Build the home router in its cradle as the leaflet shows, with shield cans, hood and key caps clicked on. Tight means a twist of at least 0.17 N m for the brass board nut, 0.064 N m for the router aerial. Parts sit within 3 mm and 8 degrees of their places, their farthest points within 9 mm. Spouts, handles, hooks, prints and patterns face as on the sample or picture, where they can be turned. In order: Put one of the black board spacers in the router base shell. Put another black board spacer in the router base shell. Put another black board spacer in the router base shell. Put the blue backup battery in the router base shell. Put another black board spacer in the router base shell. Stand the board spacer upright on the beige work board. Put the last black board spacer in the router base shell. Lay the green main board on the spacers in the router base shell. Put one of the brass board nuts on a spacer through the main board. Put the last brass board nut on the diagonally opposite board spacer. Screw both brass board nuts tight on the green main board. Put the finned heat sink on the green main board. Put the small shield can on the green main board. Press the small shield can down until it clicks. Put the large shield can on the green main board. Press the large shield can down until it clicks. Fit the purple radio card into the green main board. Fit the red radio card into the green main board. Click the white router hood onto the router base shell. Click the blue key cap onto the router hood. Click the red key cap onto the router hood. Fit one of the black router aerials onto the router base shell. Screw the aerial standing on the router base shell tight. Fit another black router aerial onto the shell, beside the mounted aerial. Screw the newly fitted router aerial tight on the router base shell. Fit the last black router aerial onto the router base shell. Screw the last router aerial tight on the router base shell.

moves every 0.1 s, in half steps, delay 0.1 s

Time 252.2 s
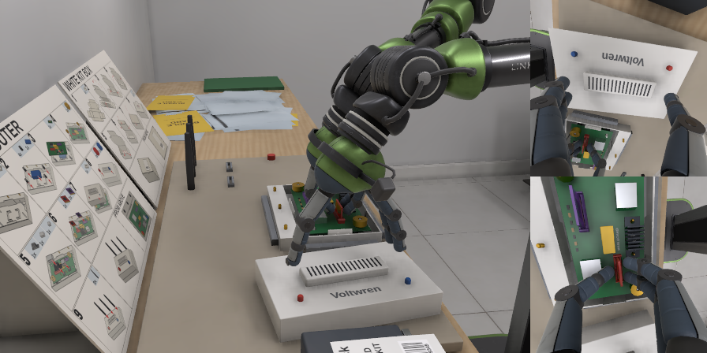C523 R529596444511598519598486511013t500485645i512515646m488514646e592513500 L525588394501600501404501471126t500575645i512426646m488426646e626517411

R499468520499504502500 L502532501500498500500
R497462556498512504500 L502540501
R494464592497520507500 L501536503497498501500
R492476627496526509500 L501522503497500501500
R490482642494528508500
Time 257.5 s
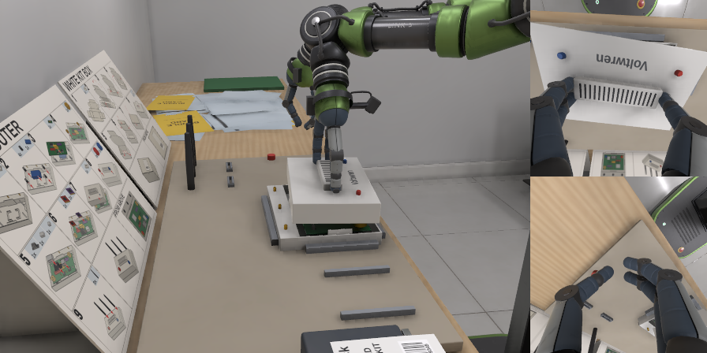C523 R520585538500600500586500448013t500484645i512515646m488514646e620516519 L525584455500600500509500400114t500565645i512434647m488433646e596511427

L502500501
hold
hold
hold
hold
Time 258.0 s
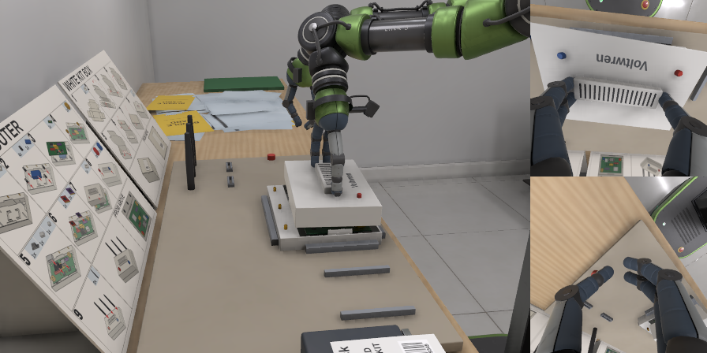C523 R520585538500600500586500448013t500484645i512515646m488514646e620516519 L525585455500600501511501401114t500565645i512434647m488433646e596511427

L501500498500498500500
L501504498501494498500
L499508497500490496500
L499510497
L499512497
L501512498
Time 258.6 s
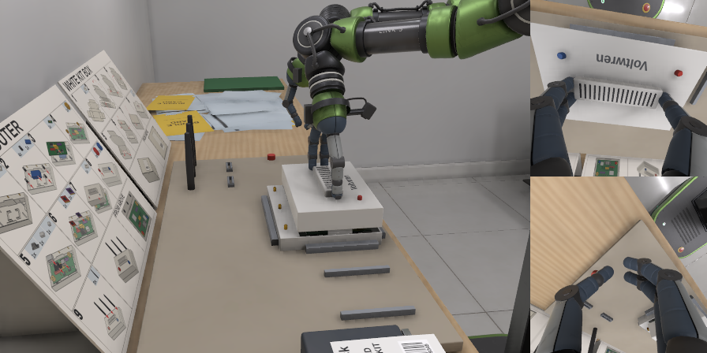C523 R520585538500600500586500448013t500484645i512515646m488514646e620516519 L525587455502600501515500401114t500565645i512434647m488433646e593510428

L503510499
L503506499
hold
hold
hold
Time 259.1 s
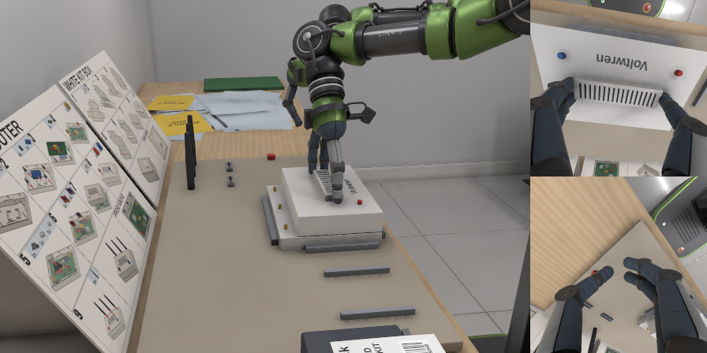C523 R520585538500600500586500448013t500484645i512515646m488514646e620516519 L525589455502600501515501401114t500565645i512434647m488433646e593510429

L501504498
L502506501
L502512501
L502518501
L501522498
L501526498t500473503i500519503m500520503
L502530496
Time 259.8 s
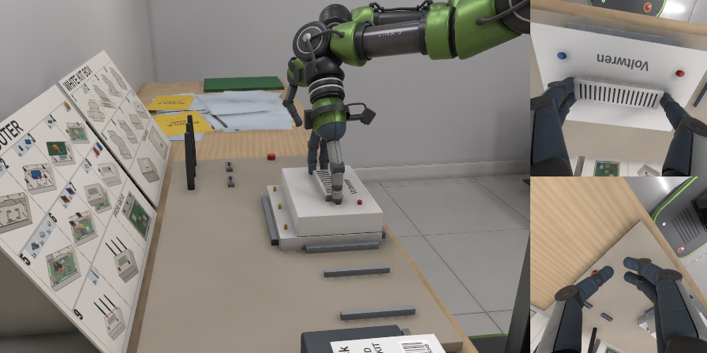C523 R520585538500600500586500448013t500484645i512515646m488514646e620516519 L525589455501600501515501401114t500566645i512435647m488434646e592510429

L501530498
hold
hold
L501520498
L502508496
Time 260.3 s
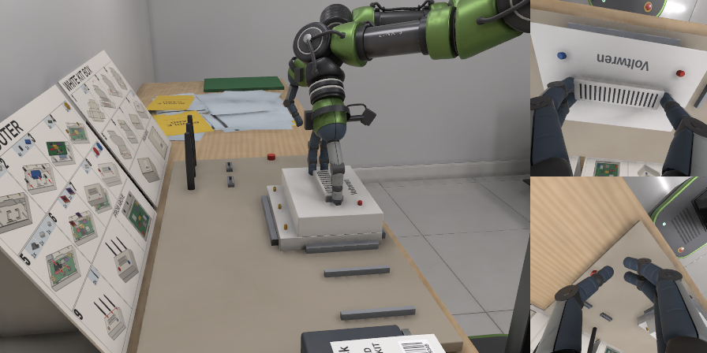C523 R521585538500600500586500448013t500484645i512515646m488514646e620516519 L525589455501600502515501401114t500566645i512435647m488434646e592510429

L501502498
L501498498
L501498498
L501498498
hold
hold
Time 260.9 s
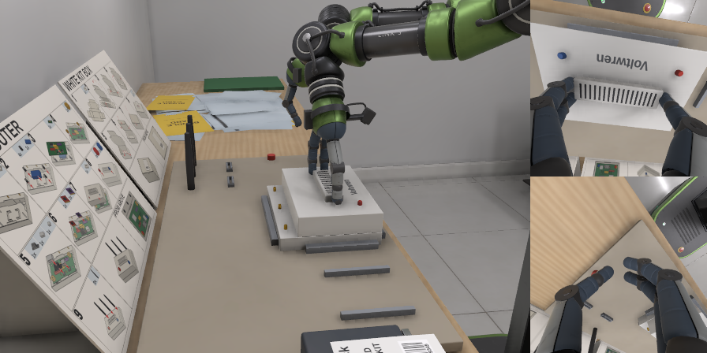C523 R520585538500600500586500448013t500484645i512515646m488514646e620516519 L525589455502600501515501401114t500565645i512434647m488433646e593510429

hold
Rt500495500i500504500m500505500 Lt500481503i500515503m500516503
Rt500493500i500507500m500507500 Lt500494501i500505501m500505501
Ri500506500 Lt500501500i500499500m500499500
Lt500502500i500498500m500498500
Lt500503500i500497500m500497500
Lt500503500i500497500m500497500
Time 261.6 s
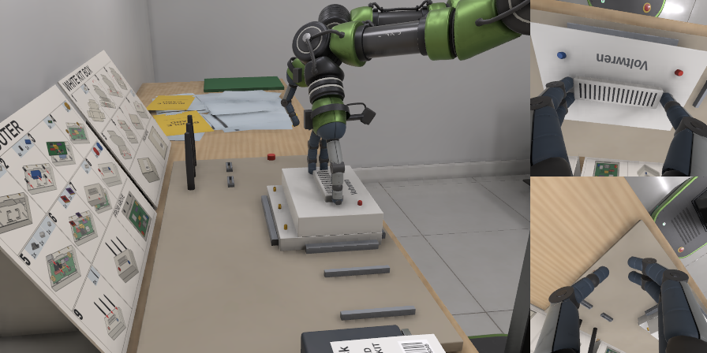C523 R520585538500600500586500448027t500477645i512521646m488521647e620516519 L525589455502600501515501401123t500569644i512430646m488429646e593510429

L503500499i500499500m500499500
Lt500502501i500501501m500501501
R504500495 L503496499t500500501m500502501
R509504482500492500500 L503482495500502500500i500501500
R517508464500482500500 L501468485500508500500
R529516434500466500500 L497466456500522500500m500501500
R540522411500456500500 L492474423502538501500
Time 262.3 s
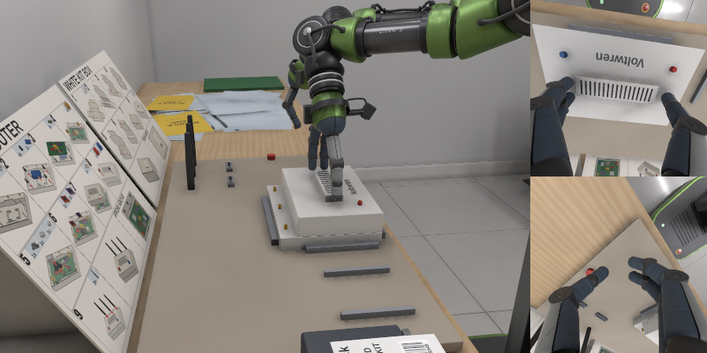C523 R522586535501600500589499454027t500477645i512522646m488521647e621516519 L525586454502600501512500401123t500571645i512431647m488430646e594511428

R547528392500446500500 L490486396502552501500
R551530385500442500500 L486494380501558503500
R551532385500442500500 L486498376499562502500
R546532394498444499500 L484498375499564502500
R537532413498456499500 L483498377499564502500
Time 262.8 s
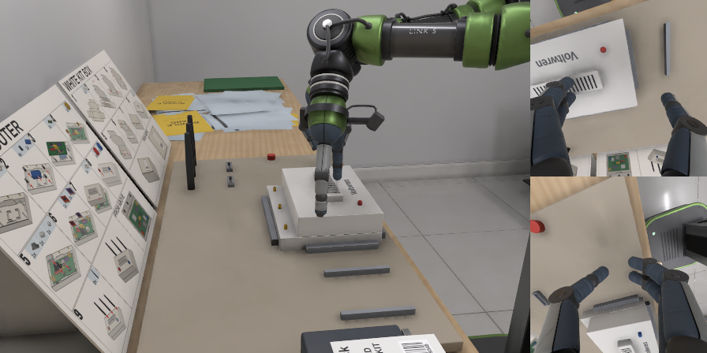C523 R532593510501600501600499496027t500477645i512522646m488521647e631514525 L522583428502600501469502405122t500570645i512431646m488431646e607515416

R528530438498468499500 L483498377498564504500
R517520464498482499500 L486498376498562504500
L486498376498562504500
L486498380500560504500
L486500391498556504500
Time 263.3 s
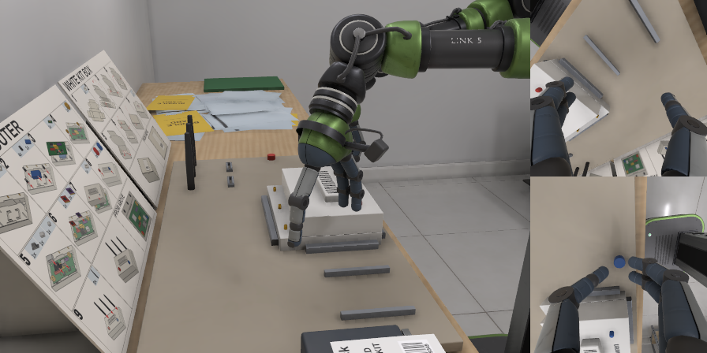C523 R536597501501600501599499511027t500477645i512522646m488521647e631514527 L518583404501600501432501426122t500570645i512431646m488431646e615516412

L490506413499544502500
L493512437497532501500
L497510465499518502500
hold
hold
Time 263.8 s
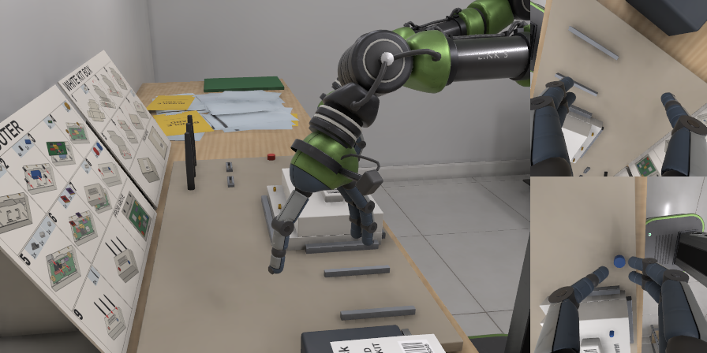C523 R536597501501600500599499511027t500477645i512522646m488521647e631514527 L516585389500600500415500447122t500570645i512431646m488431646e616517410

hold
R502516501 L502500501
R502532501
R501540503
R501534503
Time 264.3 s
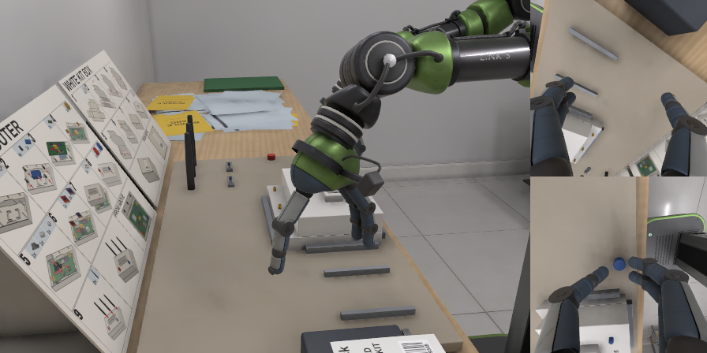C523 R536601502502600500599498511027t500477645i512522646m488521647e630514527 L516585389500600500415500447122t500570645i512431646m488431646e616517410

R502520501
R500508500500500500500
hold
hold
hold
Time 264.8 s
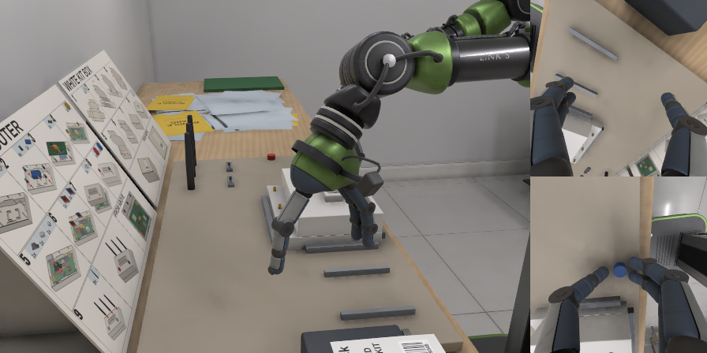C523 R536604502502600500599498511026t500478645i512522646m488521647e629514526 L516585389500600500415500447122t500570645i512431646m488431646e616517410

Rt500504500i500496500m500496500
Ri500495500m500495500
Rt500504500m500495500
Rt500505500i500495500m500495500
Ri500495500m500495500
Rt500505500i500495500m500495500
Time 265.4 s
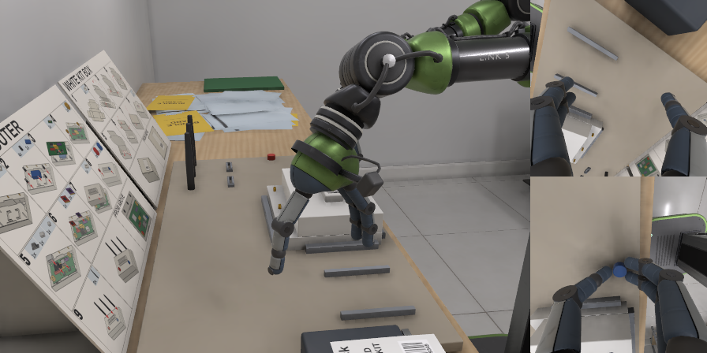C523 R536604502502600500599498511014t500483645i512515647m488515647e629514526 L516585389500600500415500447122t500570645i512431646m488431646e616517410

Rt500499500i500495500m500499500
Rt500501500i500499500m500499500
Rt500505498i500497498m500496498
Rt500510496i500495497m500493497
R502496501t500509497i500495498
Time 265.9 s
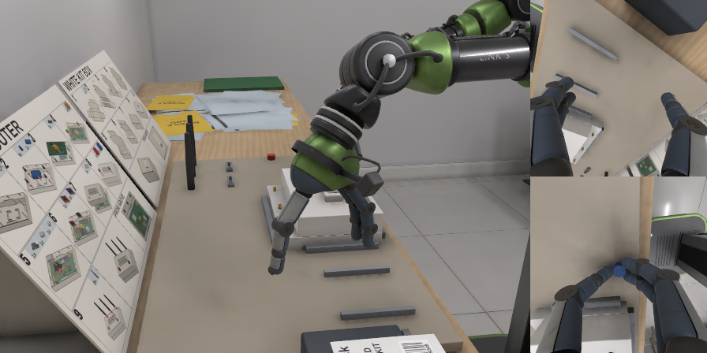C523 R536604502502600500599498511011t500485645i512513646m488513646e629514526 L516585389500600500415500447122t500570645i512431646m488431646e616517410

R503480499t500507497
R502460496
R499432484i500494498
R497414465
R493420430t500507498m500493498
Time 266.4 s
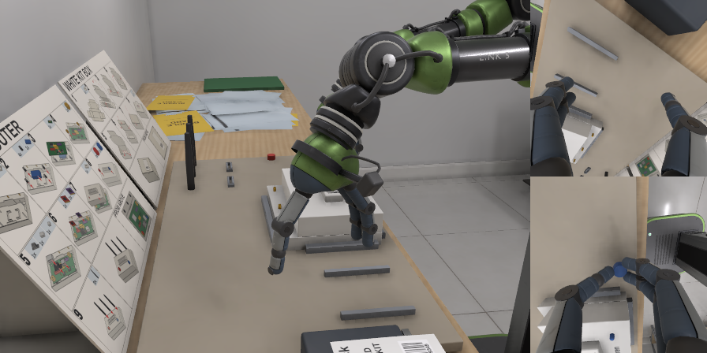C523 R536596500502600500599498511010t500485645i512513646m488513646e630514527 L516585389500600500415500447122t500570645i512431646m488431646e616517410

R490440400i500493498
R489460388t500509497i500493497m500492497
R488470395
R492486419i500493497
R495498445m500492497
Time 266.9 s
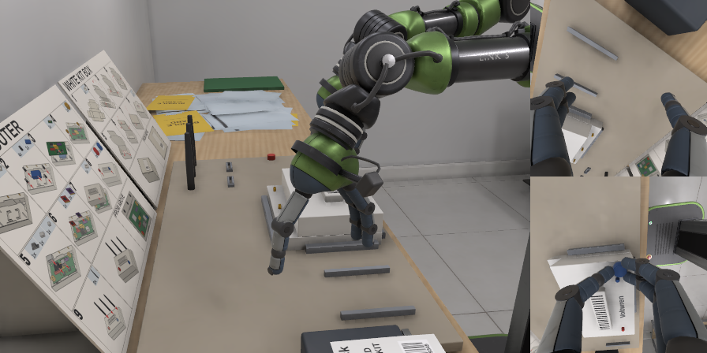C523 R533585478501600501599498511010t500485645i512512646m488513647e620516528 L516585389500600500415500447122t500570645i512431646m488431646e616517410

R499504471
hold
hold
L502498501
hold
hold
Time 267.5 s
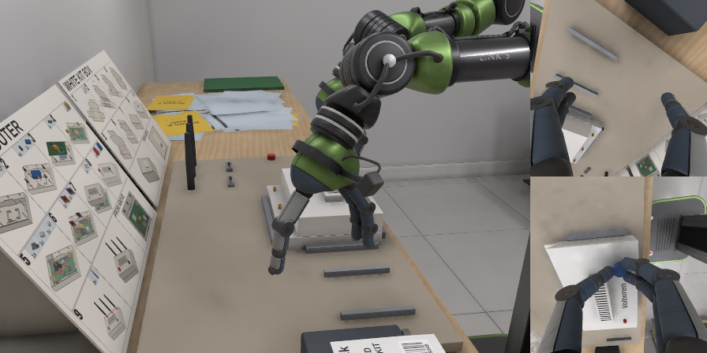C523 R533585475502600500599498511010t500485645i512512646m488513647e618516527 L516585389500600500415500447122t500570645i512431646m488431646e616517410

R504502502
R504504502498498499500
R504508502
R502508501
R502510501
R502508501
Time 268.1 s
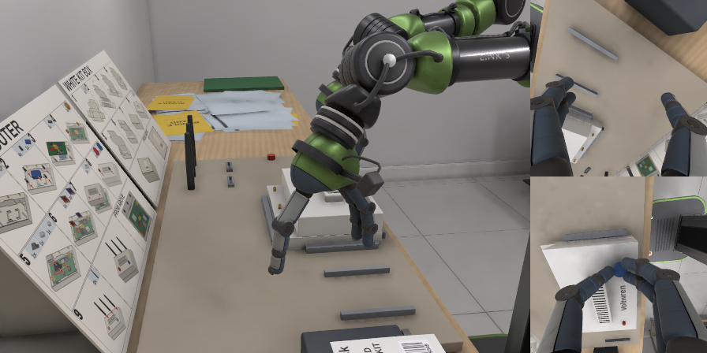C523 R533587475502600500599498512010t500485645i512512646m488513647e618516527 L516585389500600500415500447122t500570645i512431646m488431646e616517410

R502510501
R502508501
R502506501
hold
hold
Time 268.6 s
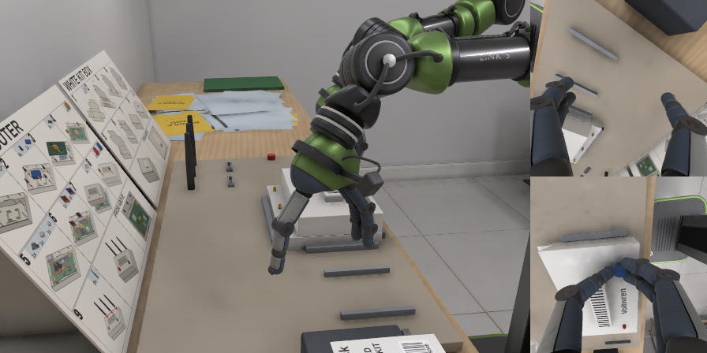C523 R533589475502600500599498512010t500485645i512512646m488513646e618516527 L516585389500600500415500447122t500570645i512431646m488431646e616517410

Rt500505499i500496499m500496499
Rt500501500i500500501m500500501
Rt500499500i500502500m500502500
Rt500497500i500503500m500503500
Rt500497499i500503499m500503499
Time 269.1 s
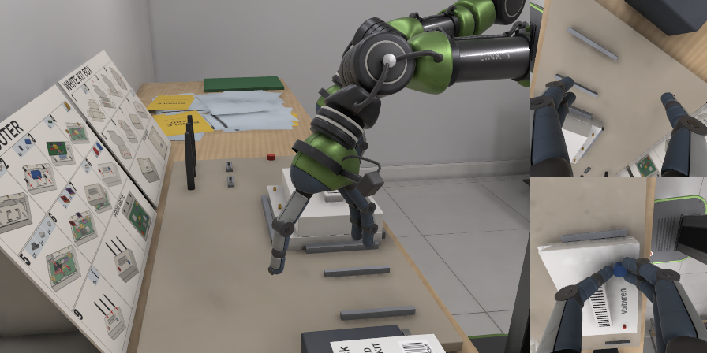C523 R533589475502600500599498512014t500483645i512514646m488515647e618516527 L516585389500600500415500447122t500570645i512431646m488431646e616517410

Ri500503500
hold
Rt500499500i500502500m500502500
R503496499t500499501
R503490499i500502500
R502480501500500504500
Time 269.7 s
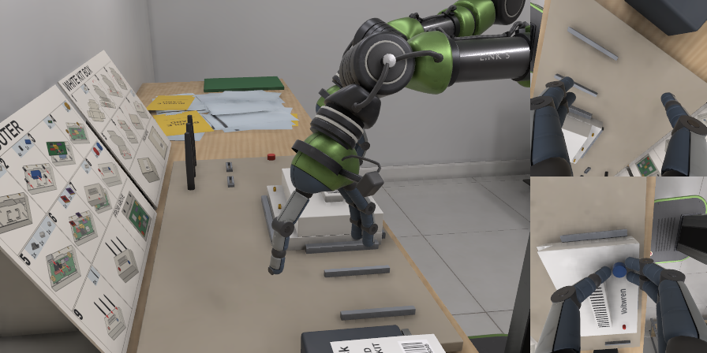C523 R533588475502600500599498512020t500480645i512518646m488518646e618516527 L516585389500600500415500447122t500570645i512431646m488431646e616517410

R502472501500500509500
R497474501498500513500
R487484498498500514500
R481494498498500514500
R481500498499500515500
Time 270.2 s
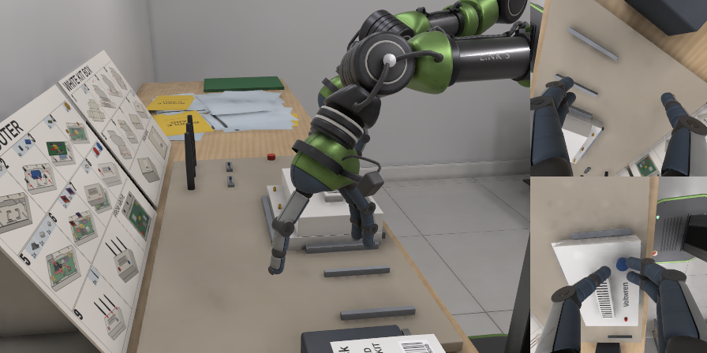C523 R531584475494600499599506512021t500480645i512519646m488518646e620516529 L516585389500600500415500447122t500570645i512431646m488431646e616517410

R487504498498500513500
R496512500
R500516500
R502518501
R502522501i500500501
